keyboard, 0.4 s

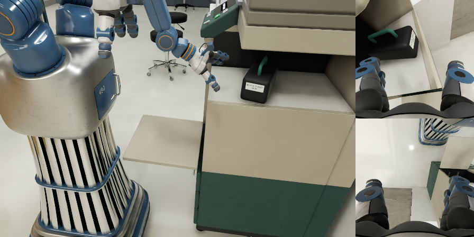R -128 167 572, 0 100 0, 15 0 99, 115, tips 0 -72 116, 15 70 117, -15 70 117. L 150 379 895, 84 54 -1, -25 38 -89, 115, tips 0 72 116, 15 -71 117, -15 -71 117. Camera 1330, 1 54 84, 100 -1 0

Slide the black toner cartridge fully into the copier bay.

R> a51 r19 s71 L> d42 f6 s47 i3 l7
